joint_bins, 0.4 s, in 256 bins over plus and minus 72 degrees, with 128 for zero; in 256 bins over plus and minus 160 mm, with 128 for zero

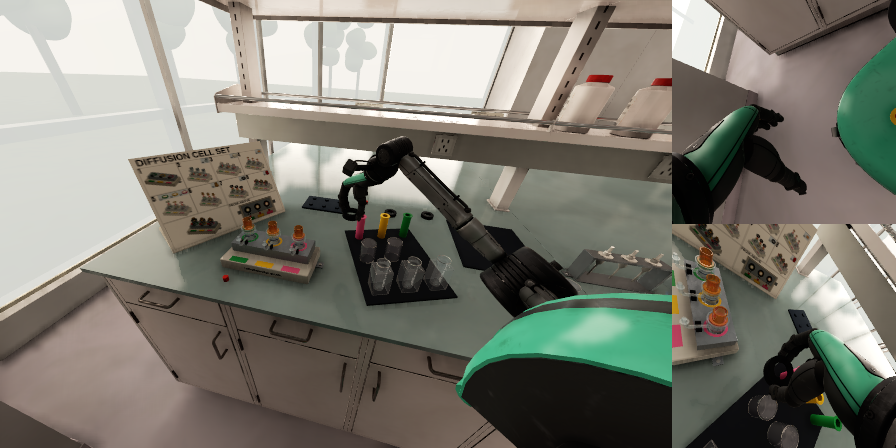R joints 46 56 -16 95 55 -82 12, 565 -397 1025, 0 -1 -100, 100 1 0, 45, tips 15 16 124, 24 76 125, 7 76 125, -10 43 56, -22 42 51. L joints -25 9 0 60 3 0 -4, 131 312 419, -13 16 -98, -99 7 14, 96, tips 15 12 123, 21 -106 124, 4 -106 125, -13 -107 122, -28 -104 102. Torso joints 268. Base. Head -32 28. Camera 121 -48 1342, 70 -47 -54, -53 -85 5

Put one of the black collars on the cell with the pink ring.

128 128 128 128 128 128 128 79 128 128 128 128 128 128 128 128 128 128 128 128 128 128 128 128 128 128 128 128 128 128 255 128 128 128 128 128 128 128 128 128 128 128 128 128 128 128 128 126 126 136 128 128
